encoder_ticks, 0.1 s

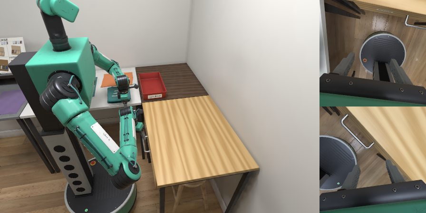R joints 42 36 -88 128 28 -93 31, 365 -102 875, 26 -1 -96, 82 -52 23, 60. L joints 25 46 -64 140 42 -104 79, 292 173 923, 1 2 -100, 2 -100 -2, 82. Torso joints 763. Base. Camera 369 -907 1739, 12 78 -62, 99 -16 -1
2525,2461,1049,3505,2364,992,2400,60,2327,2566,1318,3644,2521,863,2947,82,763,0,0,2048

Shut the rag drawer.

2525,2468,1065,3514,2385,985,2412,60,2327,2566,1317,3644,2521,862,2947,82,763,0,0,2048
